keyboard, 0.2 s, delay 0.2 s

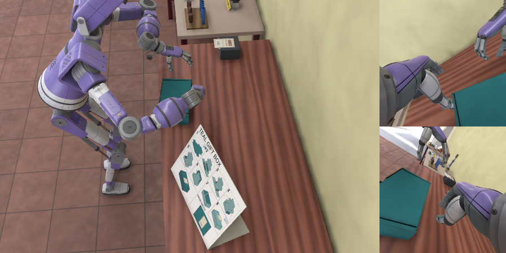R 3 1476 1317, 5 98 20, 25 -21 94, 24, tips 15 27 124, 21 66 126, 4 66 125, -13 67 122. L -71 1426 1501, 31 95 -5, -95 31 -5, 85, tips 14 3 124, 21 -96 126, 4 -96 125, -13 -97 121. Base. Camera 2399, -1 79 62, 100 2 0

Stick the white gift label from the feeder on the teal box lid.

L> d1 f7 w18 q5 l7 x31 thumb 0 -6 0 index 0 6 0 middle 0 7 0 ring 0 8 0
